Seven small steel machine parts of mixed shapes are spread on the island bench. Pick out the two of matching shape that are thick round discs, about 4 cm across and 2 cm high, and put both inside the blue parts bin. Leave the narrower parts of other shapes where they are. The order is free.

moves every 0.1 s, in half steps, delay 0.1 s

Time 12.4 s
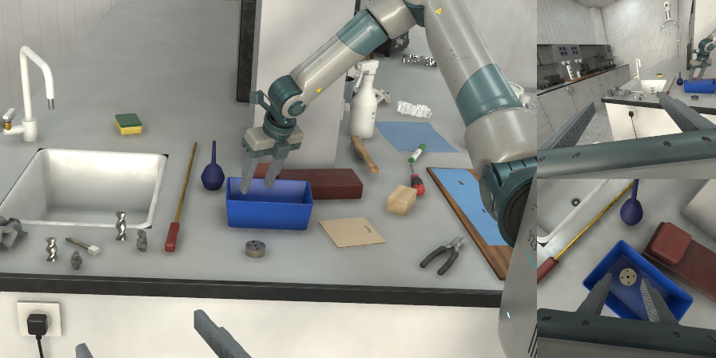C525 R505662585479594528582501558058e584542567 L473619397448507585585501552128e557679314

R529476360498480496500e514478487
R528492353497480499514e500488491
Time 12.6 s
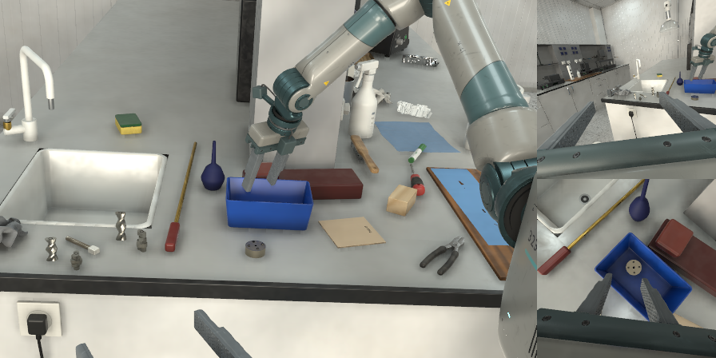C525 R507659576478594527579500562058e586539565 L473620397448507585585501552128e557679314

R527512356497478499500e479498492
R522532363497478499500e465526509
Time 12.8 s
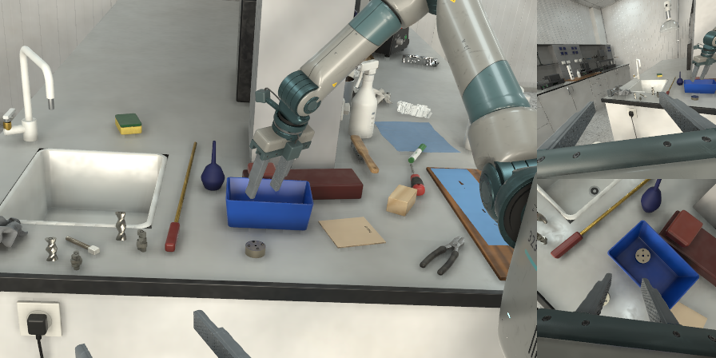C525 R509658564477594526575500566072e586538564 L473620397448507585585501552128e557679314

R511562392497480499500e447554524
R497588429497484499500
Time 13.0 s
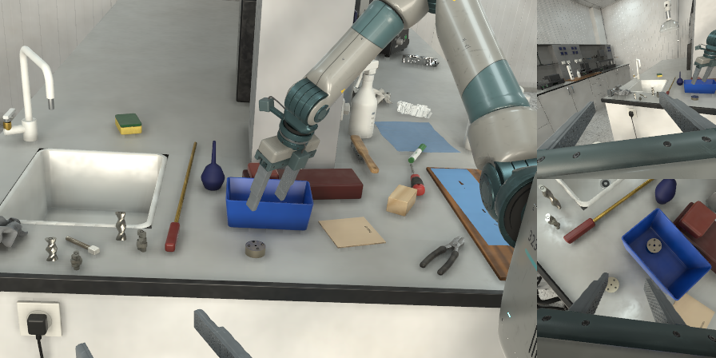C525 R510660556477594525572500569072e584539564 L473619397448507585585501552128e557679314

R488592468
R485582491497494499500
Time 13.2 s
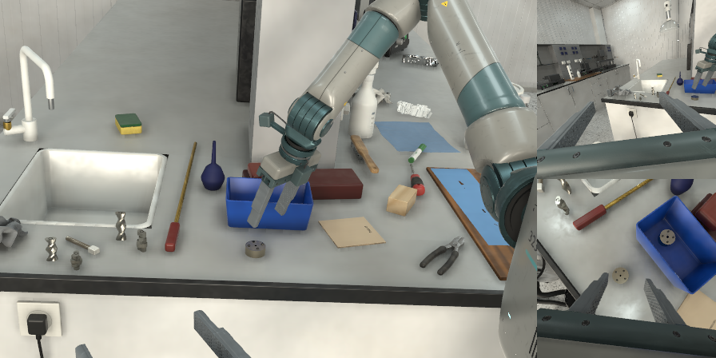C525 R510668548476594523568500573072e577547568 L473620397448507585585501552128e557679314

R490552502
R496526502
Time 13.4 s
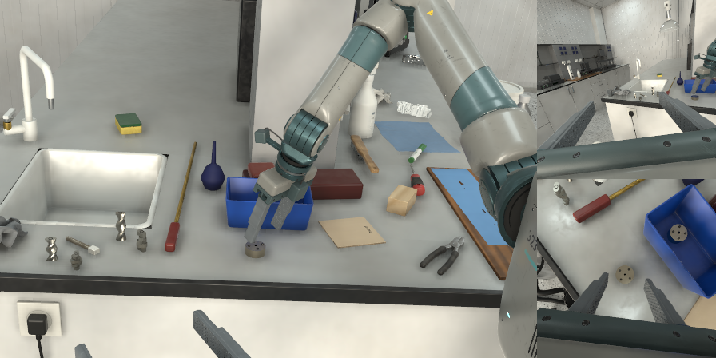C525 R508675548476595522567500574072e573552570 L473620397448507585585501552128e557679314

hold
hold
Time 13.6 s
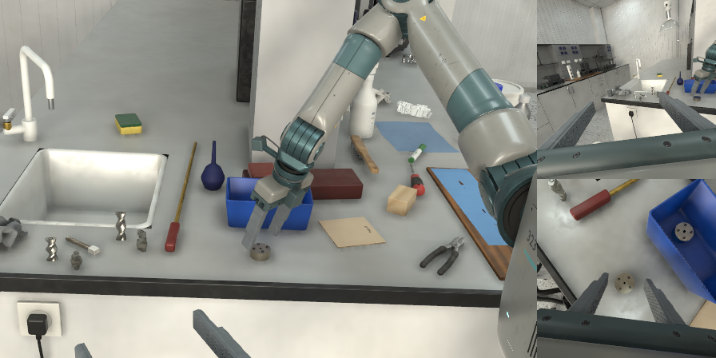C525 R508677549476595522567500575072e573553570 L473620397448507585585501552128e557679314

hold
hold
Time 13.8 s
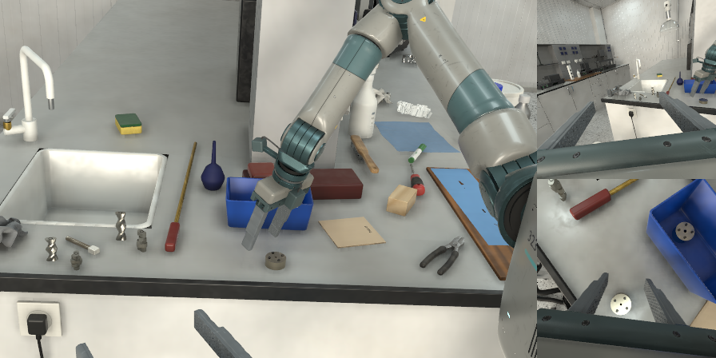C525 R508677548476595522567500575072e573553570 L473619397448507585585501552128e557679314

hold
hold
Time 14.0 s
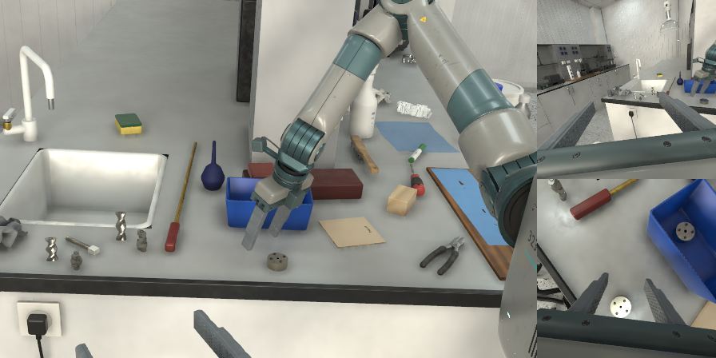C525 R508677548476595521567500575072e573553570 L473620397448507585585501552128e557679314

R508482494
R516468486500498500500e512474488
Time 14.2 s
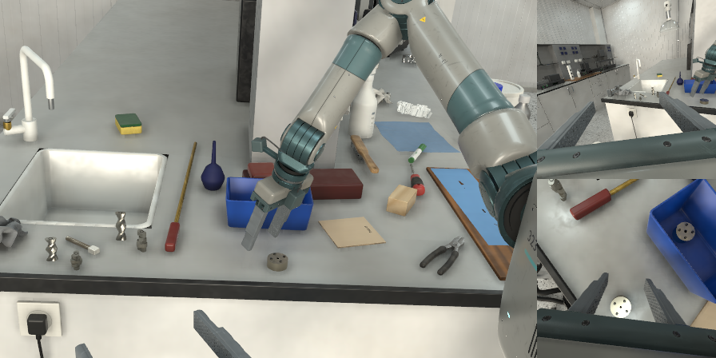C525 R508677548476595521567500575072e573553570 L473620397448507585585501552128e557679314

R534470467500496500500e512474488
R551486448499494498500e506484493
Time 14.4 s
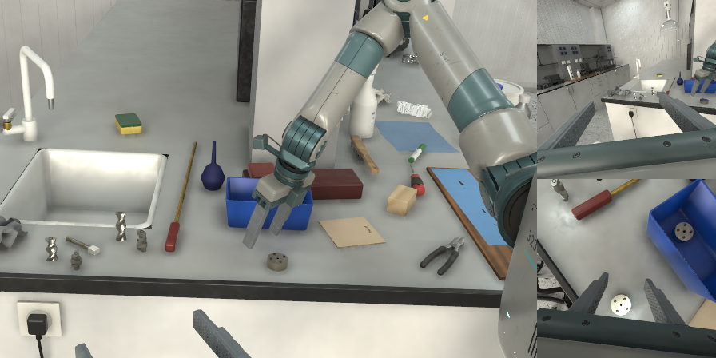C525 R510674547475595521566500575072e575550569 L473620397448507585585501552128e557679314

R561510440e492506501
R557528441499496498500e478524505
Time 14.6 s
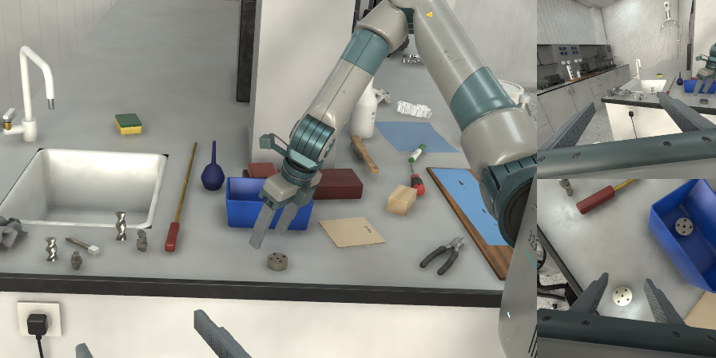C525 R514674542476595521565500576072e575550569 L473619397448507585585501552128e557679314

R537544461e470540511
R514554483e465546514
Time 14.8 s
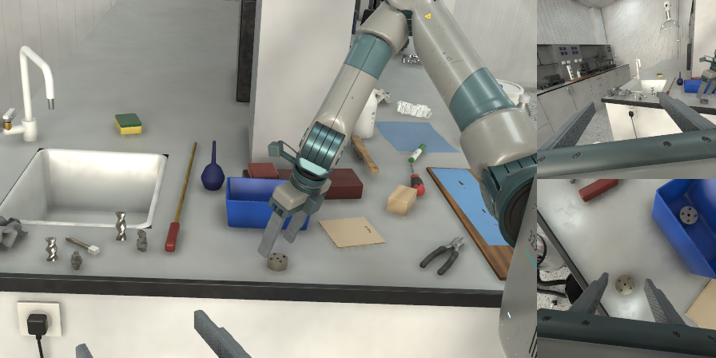C525 R518677538476595520564500577072e573552570 L473620397448507585585501552128e557679314

R502548499e470544511
R495538504e475534509
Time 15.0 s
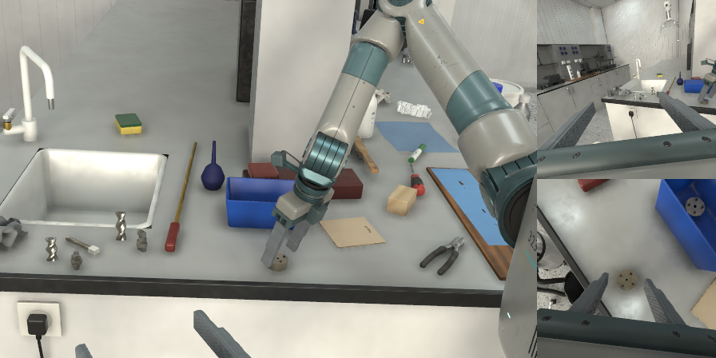C525 R518681538476595520564500577072e571556571 L473620397448507585585501552128e557679314

hold
hold
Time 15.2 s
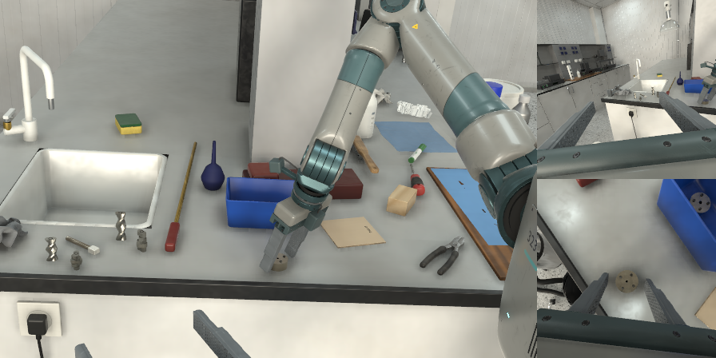C525 R518684538476595520564500577072e570558572 L473620397448507585585501552128e557679314

R502502499
R502500499500500500460
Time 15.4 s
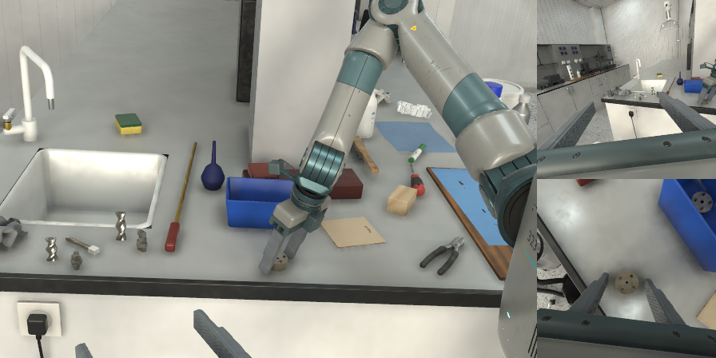C525 R518684538476595520564500577072e570559572 L473619397448507585585501552128e557679314

R502498499500500500460
R502498499500500500460
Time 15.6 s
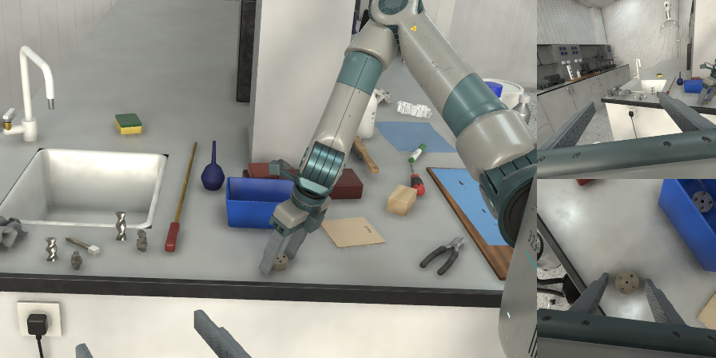C525 R518684539476595520564500577043e569559572 L473620397448507585585501552128e557679314

R502498499500500500460
R504494498500500500490
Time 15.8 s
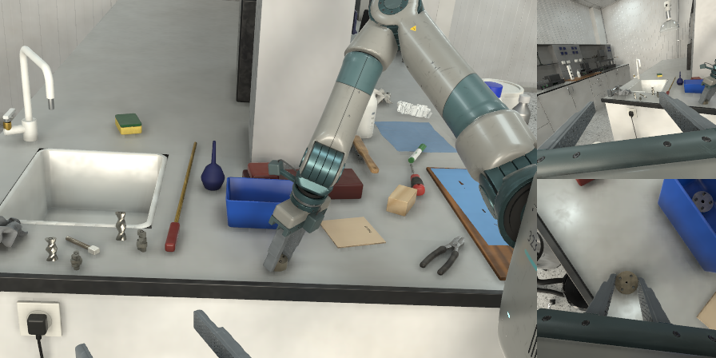C525 R517684539476595520564500577042e569559572 L473620397448507585585501552128e557679314

R504474498500500500490
R504450498500500500490e522456486
R502430499e532440479
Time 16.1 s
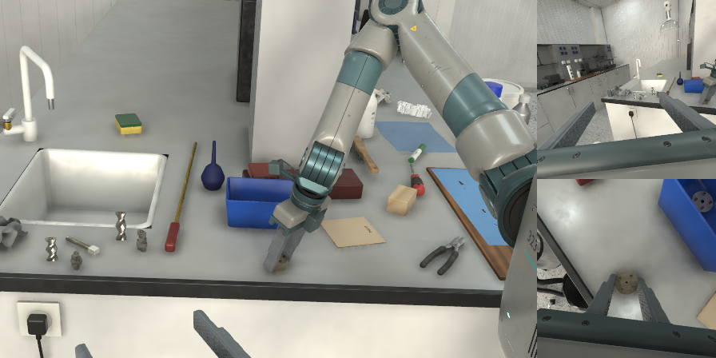C525 R518683539476595520564500577042e571557572 L473620397448507585585501552128e557679314

R502424499e534436474
R501442497e523452479
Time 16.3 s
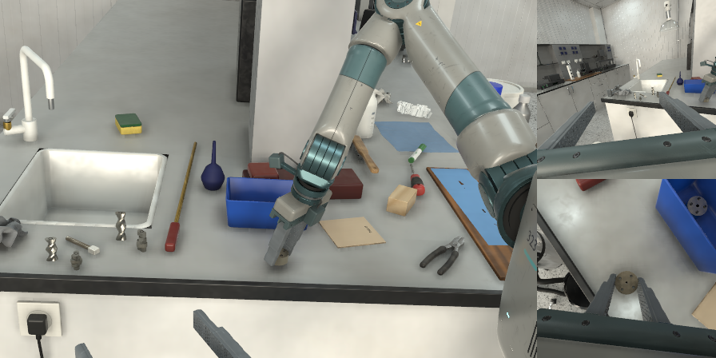C525 R518678539476595520564500577042e574552570 L473620397448507585585501552128e557679314

Re511472486
R502484499
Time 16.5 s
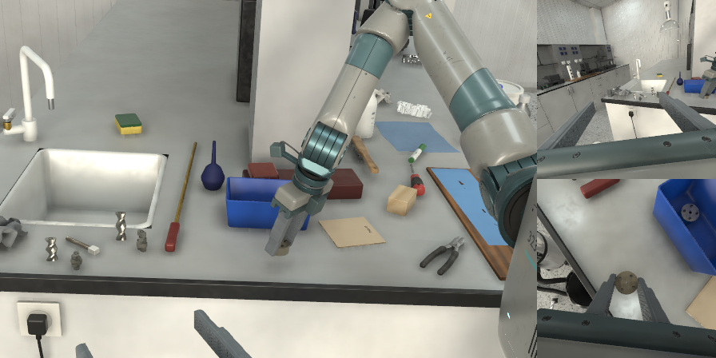C525 R518673538476595520564500577042e576549569 L473619397448507585585501552128e557679314

hold
hold
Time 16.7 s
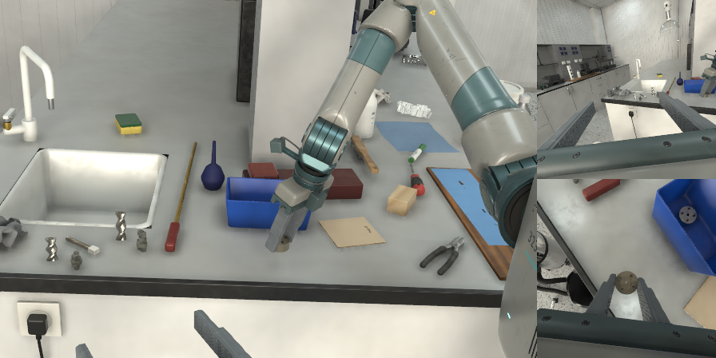C525 R518672538476595520564500577042e576548568 L473620397448507585585501552128e557679314

hold
R502474499
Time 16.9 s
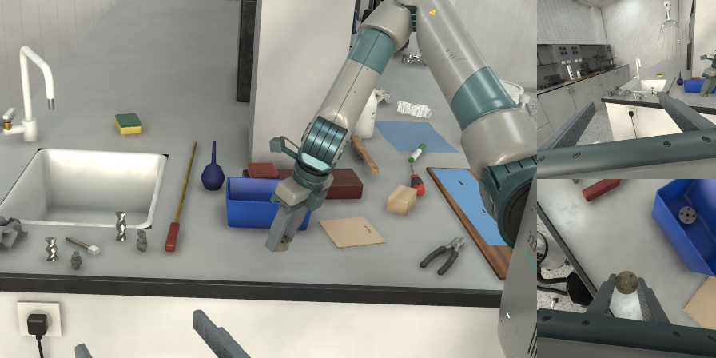C525 R518672539476595520564500577042e576548568 L473620397448507585585501552128e557679314

R502450505501500502500e526462484
R503422527501502502500e559444480
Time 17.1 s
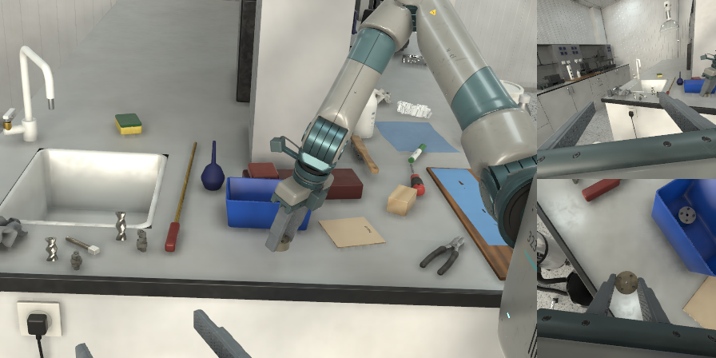C525 R518672539476595520564500577042e577548568 L473620397448507585585501552128e557679314

R506408557501506502500e583442484
R506418592501508502500e597460496
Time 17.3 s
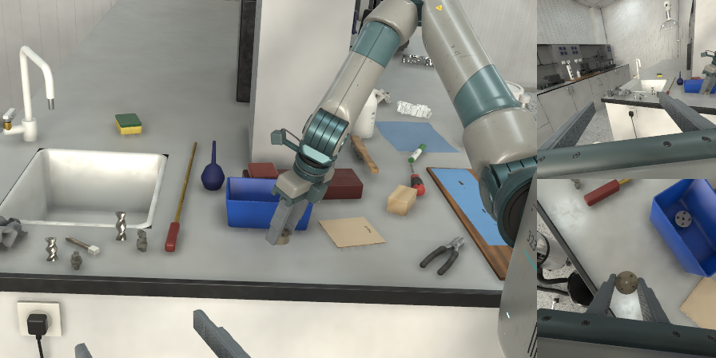C525 R518665541476595520564500577042e584542567 L473620397448507585585501552128e557679314

R507438618503508503500e594480508
R507464637503508503500e580500517
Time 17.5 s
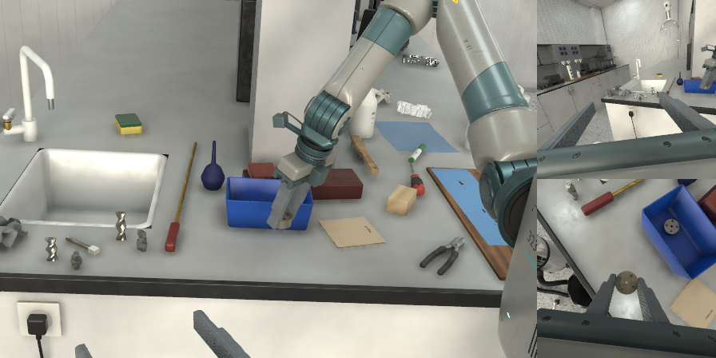C525 R518659548476595520566501575042e592539567 L473619397448507585585501552128e557679314

R509482645503508503500e566512521
R508494648503510503500
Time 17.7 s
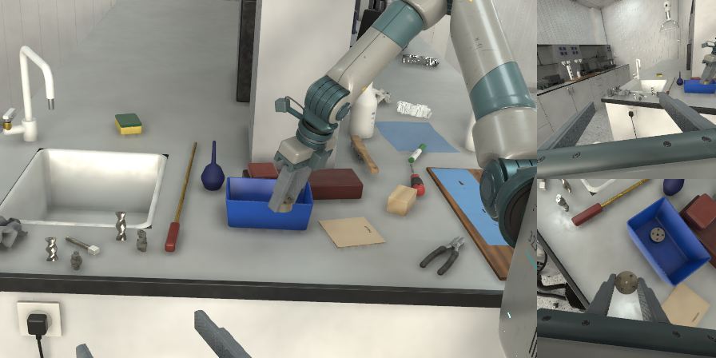C525 R518656558475595521567501574042e599540569 L473619397448507585585501552128e557679314

R509506647503510503500
R508526639504510500500
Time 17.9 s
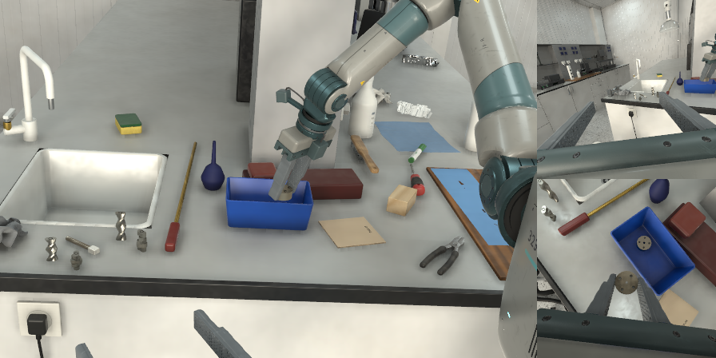C525 R518656570475594522569501572042e603542571 L473620397448507585585501552128e557679314

R507550628504508500500
R506582596504506500500
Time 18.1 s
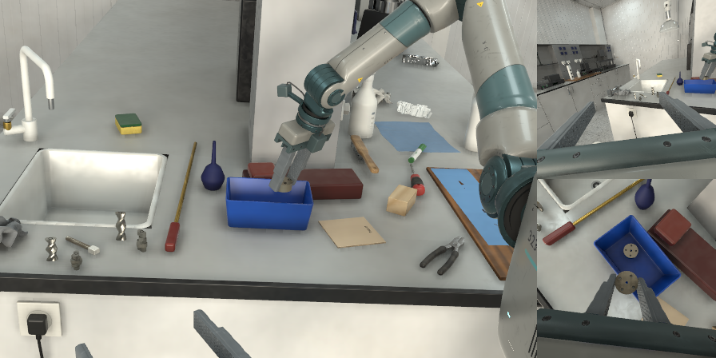C525 R519658581475594523571501571042e604546574 L473619397448507585585501552128e557679314

R506608561e468572541
R504614529503502501500e461576540
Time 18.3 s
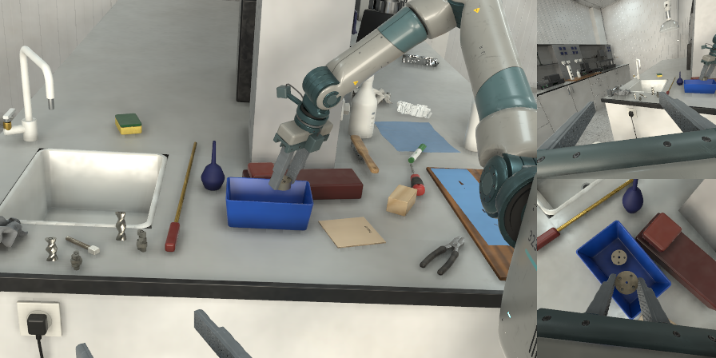C525 R519664589476594524572500569042e603551577 L473620397448507585585501552128e557679314

R504606509e465574535
R502578499e476562529
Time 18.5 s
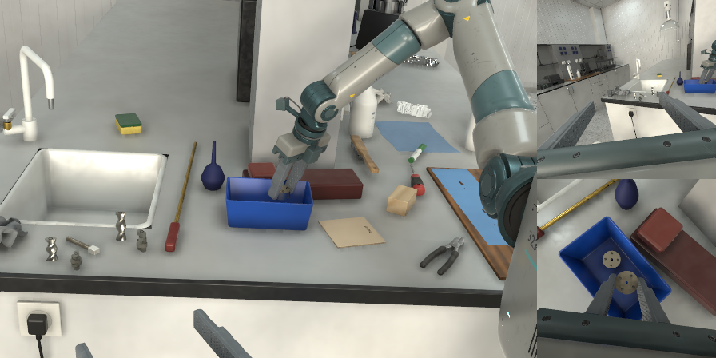C525 R519672591476594525572500569042e601554578 L473620397448507585585501552128e557679314

R503554497e483546521
hold
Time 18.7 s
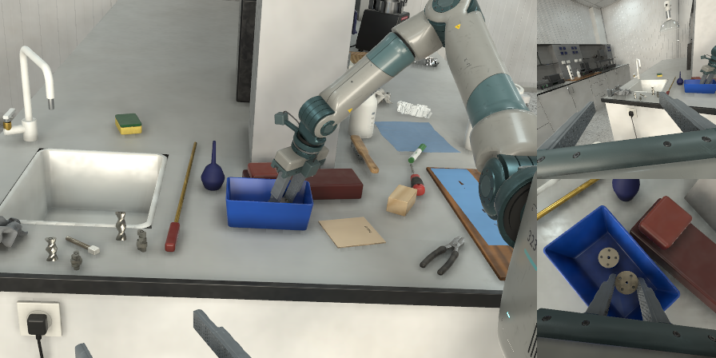C525 R519680591476594525572500569042e599561582 L473620397448507585585501552128e557679314

hold
hold
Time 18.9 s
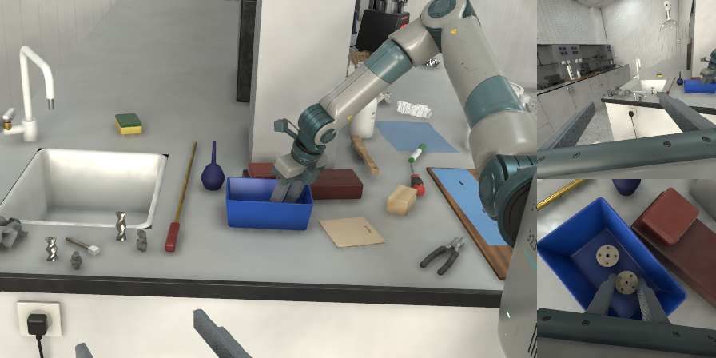C525 R519683591476594525572500569042e598562582 L473619397448507585585501552128e557679314

hold
hold
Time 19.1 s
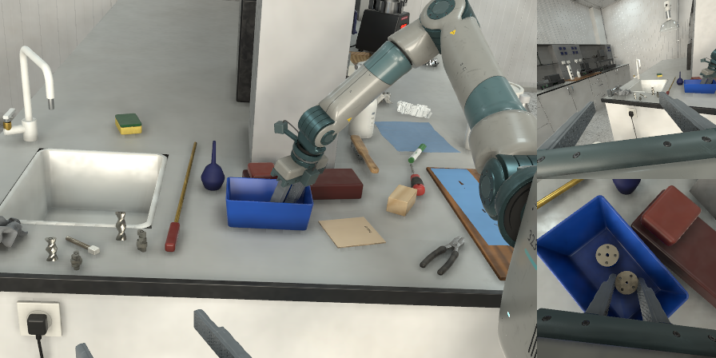C525 R519683591476594525572500569042e598562582 L473620397448507585585501552128e557679314

hold
R502498499500500500516
hold
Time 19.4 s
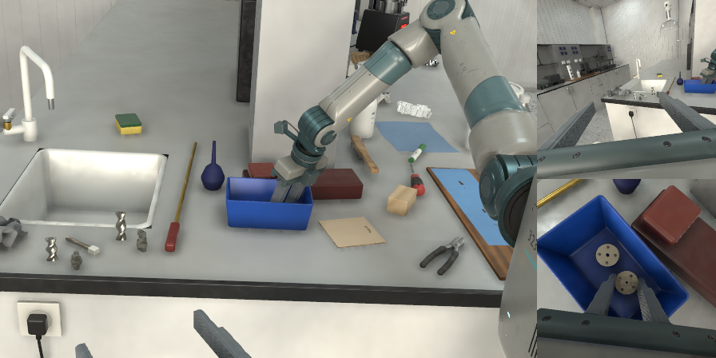C525 R519683591476594525572500569051e598562582 L473620397448507585585501552128e557679314

hold
hold
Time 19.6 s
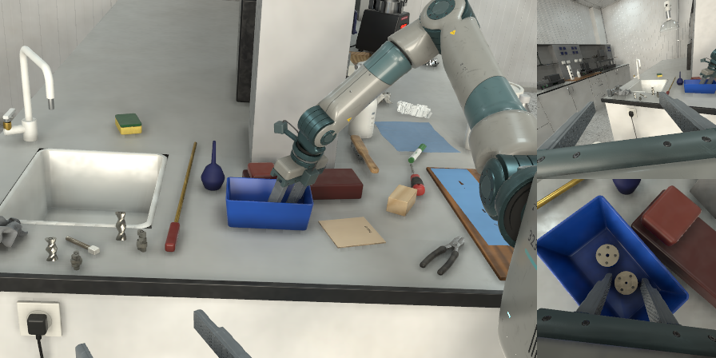C525 R519683591476594525572500569058e598562582 L473620397448507585585501552128e557679314

R503494497
R503472497
R503444497
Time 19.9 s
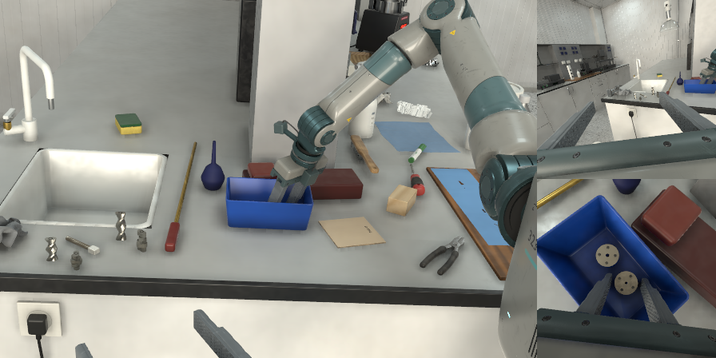C525 R519683591476594525572500569058e598562582 L473620397448507585585501552128e557679314

R504404498
R504374498e530414456
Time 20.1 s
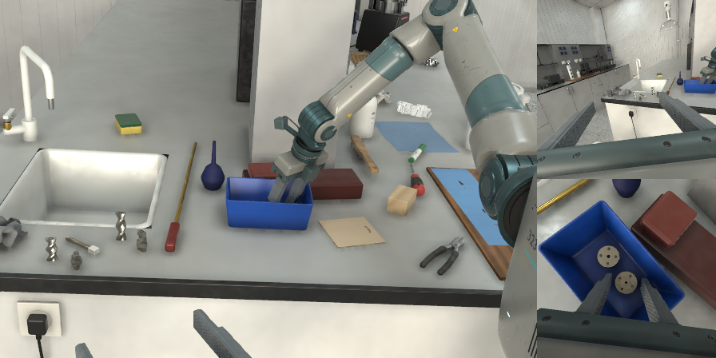C525 R519679591476594525572500569058e599560581 L473620397448507585585501552128e557679314

R508354494
R512350488500500500538
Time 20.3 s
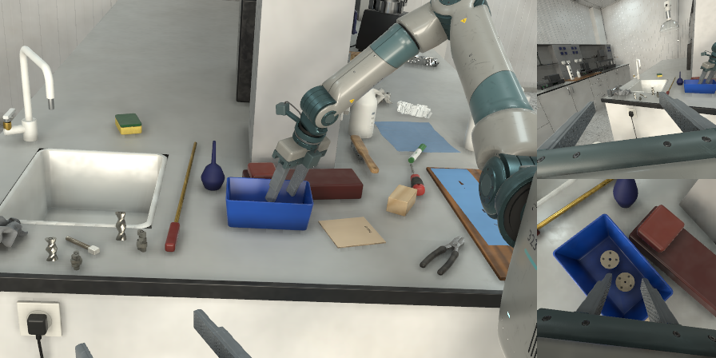C525 R519666591476594525572500569058e603550576 L473620397448507585585501552128e557679314

R517368484
R518396481
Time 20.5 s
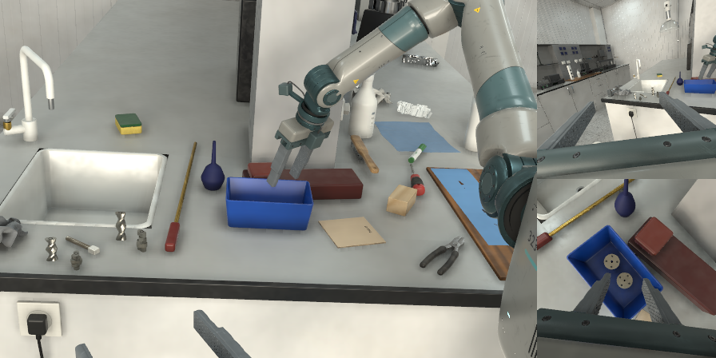C525 R520655590476594526572500569094e608544572 L473620397448507585585501552128e557679314

R515436484
R509466491
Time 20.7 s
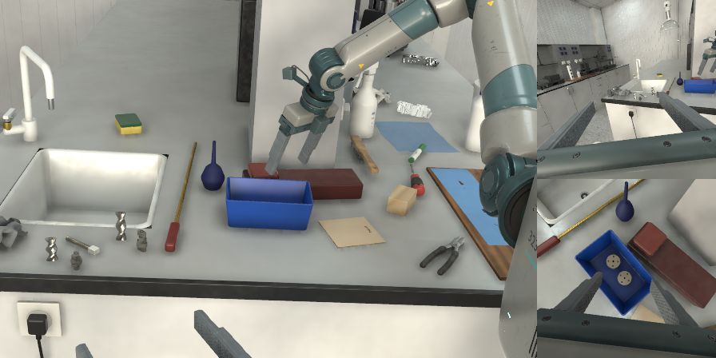C525 R522648589476594525572500569096e611541570 L473619397448507585585501552128e557679314

hold
hold
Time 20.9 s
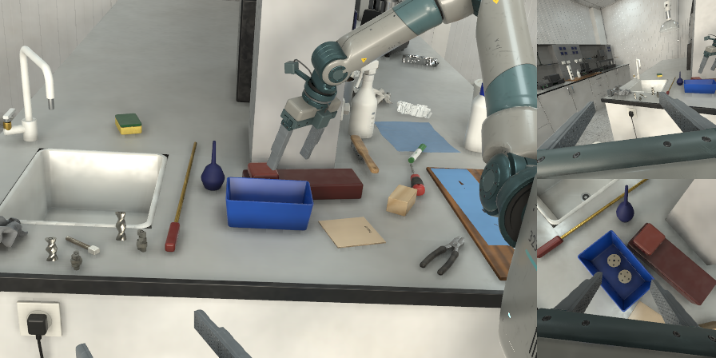C525 R522647588476594525572500569096e612540570 L473620397448507585585501552128e557679314

hold
hold
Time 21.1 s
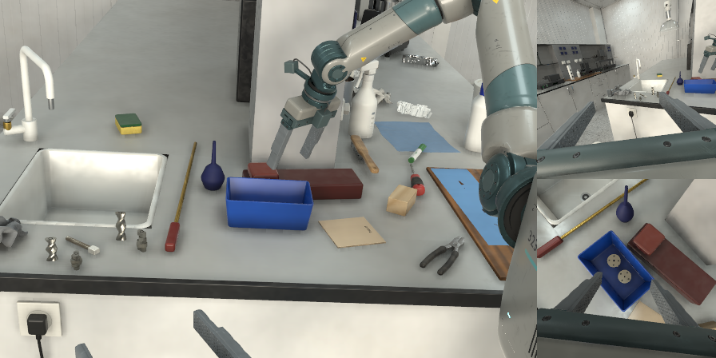C525 R522647589476594525572500569096e612540570 L473620397448507585585501552128e557679314

hold
hold
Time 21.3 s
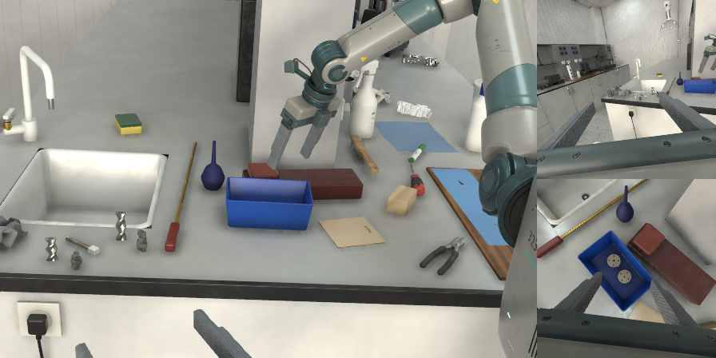C525 R522647589476594525572500569096e612540570 L473619397448507585585501552128e557679314

hold
hold
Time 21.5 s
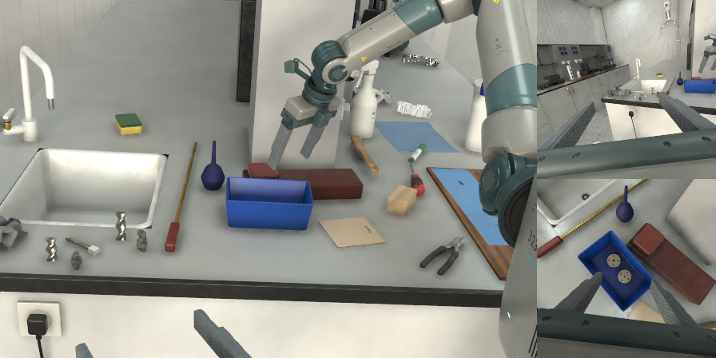C525 R522647589476594525572500569096e612540570 L473619397448507585585501552128e557679314

hold
hold
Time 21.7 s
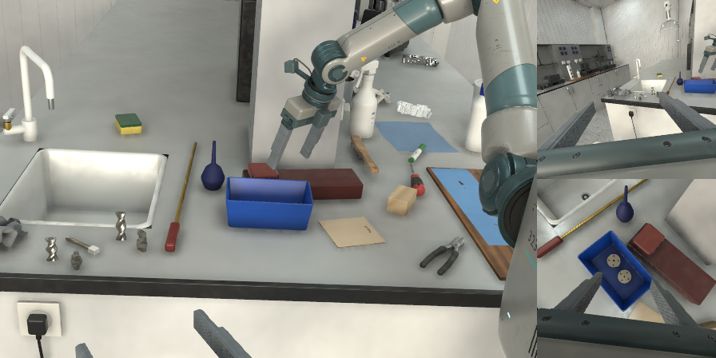C525 R522647589476594525572500569096e612540570 L473620397448507585585501552128e557679314

done
